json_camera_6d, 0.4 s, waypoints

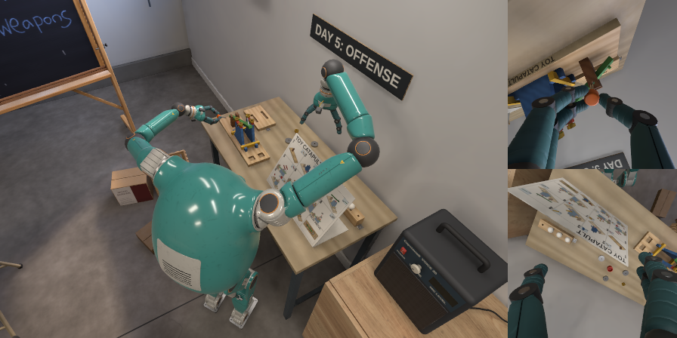R 262 -173 1186, 0 66 75, -89 -35 31, 126, tips 0 -75 146, 12 74 147, -12 74 147. L -204 -297 1705, 79 4 61, -17 -95 27, 12, tips 0 16 145, 12 -13 146, -12 -12 146. Base. Camera 1204, -1 -66 -75
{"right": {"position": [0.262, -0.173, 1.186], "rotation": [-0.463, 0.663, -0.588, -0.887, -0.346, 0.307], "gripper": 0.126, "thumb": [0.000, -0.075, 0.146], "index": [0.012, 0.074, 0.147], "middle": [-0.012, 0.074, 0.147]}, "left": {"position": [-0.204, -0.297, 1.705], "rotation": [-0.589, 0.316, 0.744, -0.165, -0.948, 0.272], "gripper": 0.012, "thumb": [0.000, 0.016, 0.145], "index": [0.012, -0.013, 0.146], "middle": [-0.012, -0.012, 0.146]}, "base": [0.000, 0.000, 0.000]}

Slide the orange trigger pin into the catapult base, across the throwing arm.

{"right": {"position": [0.262, -0.173, 1.186], "rotation": [-0.464, 0.664, -0.586, -0.886, -0.344, 0.311], "gripper": 0.126, "thumb": [0.000, -0.075, 0.146], "index": [0.012, 0.074, 0.147], "middle": [-0.012, 0.074, 0.147]}, "left": {"position": [-0.209, -0.282, 1.721], "rotation": [-0.363, 0.293, 0.884, -0.300, -0.935, 0.187], "gripper": 0.000, "thumb": [0.000, 0.008, 0.142], "index": [0.012, -0.006, 0.143], "middle": [-0.012, -0.008, 0.145]}, "base": [0.000, 0.000, 0.000]}
